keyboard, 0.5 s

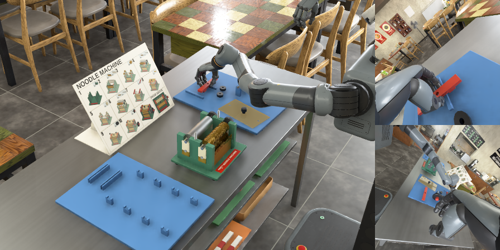R 535 894 2004, 1 100 1, -82 1 -57, 31, tips 17 23 123, 26 70 125, 6 70 125, -15 70 121. L 95 1135 1884, 0 100 0, 79 0 -61, 18, tips 17 -32 122, 25 -66 124, 6 -65 123, -14 -64 121. Base. Camera 1172, 0 59 81, 100 0 0

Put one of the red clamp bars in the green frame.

L> a1 r78 s2 x15 index 0 1 0 middle 0 1 0 ring 0 1 0
